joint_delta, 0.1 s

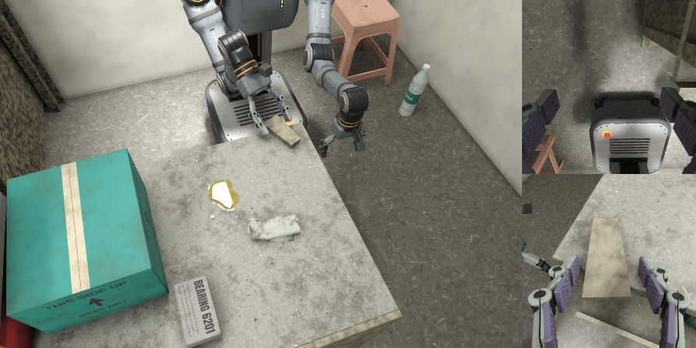R joints 32 -11 124 5 -105 164, 587 -129 806, 75 26 -60, 34 -94 2, 68. L joints 45 -16 70 -13 -115 6, 596 97 598, 0 0 -100, 0 -100 0, 106. Torso joints 378. Camera 1212 -388 1590, -52 18 -84, 32 95 1

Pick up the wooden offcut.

R517520499515548463496
